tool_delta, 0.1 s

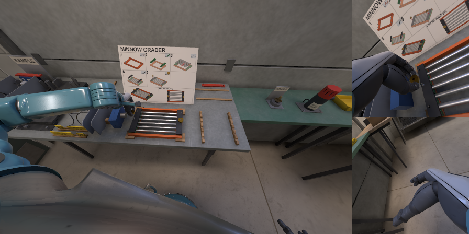R 425 585 -61, 6 49 87, 86 42 -29, 96, tips 15 -12 123, 21 106 124, 4 106 125. L -217 431 370, 0 100 1, 20 1 -98, 18, tips 15 -29 124, 24 -62 126, 7 -61 125. Base. Head 18 52. Camera 1368, 0 79 61, 100 0 0

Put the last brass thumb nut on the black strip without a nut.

L499502514501500500485t502484496i499508498m500506497 B500500500 E499500
